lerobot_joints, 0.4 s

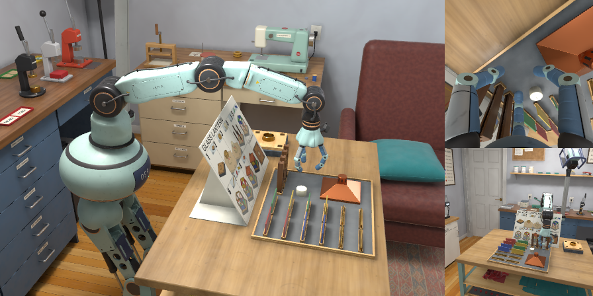R joints -6 63 39 0 72 71, 685 71 933, 0 1 -100, 42 -91 -1, 57, tips 0 -36 147, 31 18 146, -32 18 147. Torso joints 306. Base. Camera 742 -1400 1780, -21 85 -48, 97 24 0
{"j1.pos": -5.7, "j2.pos": 63.0, "j3.pos": 39.4, "j4.pos": -0.2, "j5.pos": 71.9, "j6.pos": 70.8, "grip.pos": 40, "thumb_x.pos": 0.0, "thumb_y.pos": -36.1, "thumb_z.pos": 146.8, "index_x.pos": 31.2, "index_y.pos": 18.4, "index_z.pos": 146.4, "middle_x.pos": -31.8, "middle_y.pos": 18.3, "middle_z.pos": 146.8, "t1.pos": 305.7, "forward.pos": 0.0, "left.pos": 0.0, "turn_left.pos": 0.0}

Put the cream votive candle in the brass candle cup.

{"j1.pos": 1.3, "j2.pos": 60.4, "j3.pos": 45.7, "j4.pos": 0.5, "j5.pos": 68.0, "j6.pos": 77.6, "grip.pos": 40, "thumb_x.pos": 0.0, "thumb_y.pos": -36.7, "thumb_z.pos": 146.8, "index_x.pos": 31.1, "index_y.pos": 18.4, "index_z.pos": 146.5, "middle_x.pos": -32.2, "middle_y.pos": 18.4, "middle_z.pos": 146.6, "t1.pos": 305.7, "forward.pos": 0.0, "left.pos": 0.0, "turn_left.pos": 0.0}
